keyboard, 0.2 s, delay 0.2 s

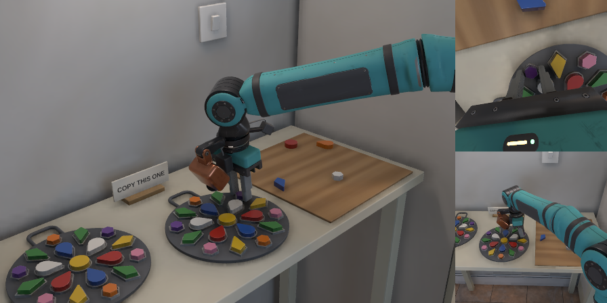R 18 571 1015, 10 99 10, 68 0 -74, 30. Camera 597, -1 42 91, 100 2 0

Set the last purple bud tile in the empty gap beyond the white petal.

> a1 r9 s1 x1
